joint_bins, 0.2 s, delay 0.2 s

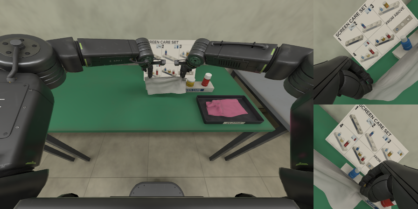R joints 110 35 -111 90 72 -60 63, 635 -147 197, 3 0 -100, 100 -1 3, 0, tips 12 39 102, 20 49 106, 5 44 102, -9 36 47, -18 35 43. L joints 109 18 -110 82 -107 62 -110, 638 37 198, 3 0 -100, -100 1 -3, 0, tips 12 -35 103, 19 -45 106, 5 -46 104, -8 -36 47, -18 -35 43. Torso joints 667. Base. Head 0 49. Camera 133 -1 535, 66 0 -75, 0 -100 0

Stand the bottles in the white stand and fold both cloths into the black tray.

128 128 128 128 128 128 128 0 128 128 128 128 128 128 128 128 128 128 128 128 128 128 128 128 128 128 128 128 128 127 0 128 128 128 128 128 128 128 128 128 128 128 128 128 128 128 128 128 128 128 128 128
